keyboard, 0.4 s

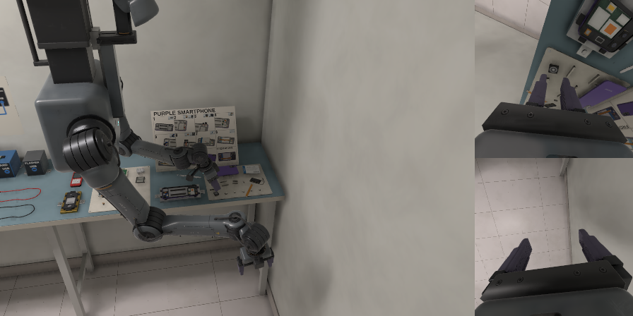R 96 1050 860, 6 97 25, 96 -13 26, 94. L -66 1050 1309, 31 94 16, -44 -1 90, 29. Base. Camera 1106, 2 56 83, 100 -3 0

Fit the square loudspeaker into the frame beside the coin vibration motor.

L> d8 f11 l1
